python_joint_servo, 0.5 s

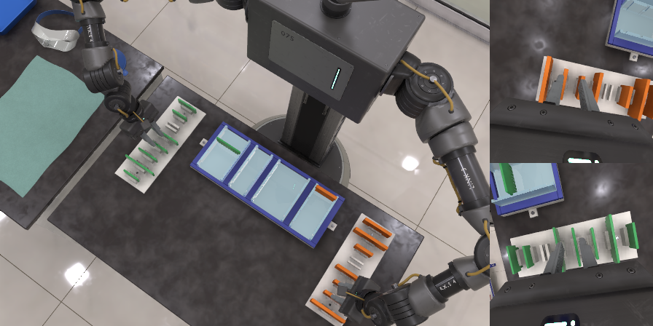R joints 83 63 -118 111 -41 5 -138, 406 -328 80, 0 44 -90, 100 0 0, 30. L joints 86 58 -120 91 -42 19 -146, 481 382 80, 0 -44 -90, -100 0 0, 30. Torso joints 871. Base. Camera 712 204 1454, -27 -18 -95, -57 82 1
right.servo_j([1.446, 1.106, -2.054, 1.935, -0.717, 0.079, -2.401])
right.gripper.move(0.030)
left.servo_j([1.498, 1.019, -2.093, 1.583, -0.739, 0.338, -2.540])
left.gripper.move(0.030)
torso.move(0.871)
base.move(0.000, 0.000, 0.000)

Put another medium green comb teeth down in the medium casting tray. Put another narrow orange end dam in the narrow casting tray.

right.servo_j([1.423, 1.094, -2.057, 1.884, -0.701, 0.095, -2.432])
left.servo_j([1.469, 0.985, -2.097, 1.496, -0.722, 0.373, -2.573])
